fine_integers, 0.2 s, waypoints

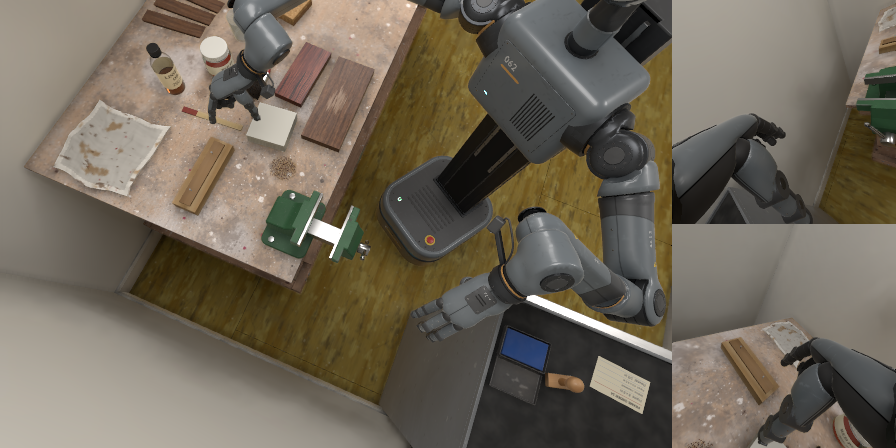R 680 -359 1073, 9 11 -99, 85 -53 2, 60, tips 17 -5 124, 28 98 126, 6 44 75, -13 40 67. L 547 262 1143, 0 0 -100, -100 0 0, 96, tips 17 13 122, 29 -106 123, 6 -107 125, -18 -107 121. Camera 774 172 1853, -19 -21 -96, -84 55 4
68008,-35875,107252,-26970,-14983,-2050,5967,1706,-518,12388,2823,9787,12563,560,4411,7502,-1312,4040,6679,54685,26167,114260,-22222,22205,12,9600,1693,1269,12195,2906,-10599,12348,560,-10691,12459,-1799,-10702,12099

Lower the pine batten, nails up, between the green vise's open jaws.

71490,-37758,103941,-27913,-13052,-2685,5909,1695,-516,12389,2825,9781,12565,560,4409,7491,-1306,4041,6669,54674,26199,114256,-22227,22213,18,9600,1693,1269,12195,2906,-10599,12348,560,-10691,12459,-1799,-10702,12099
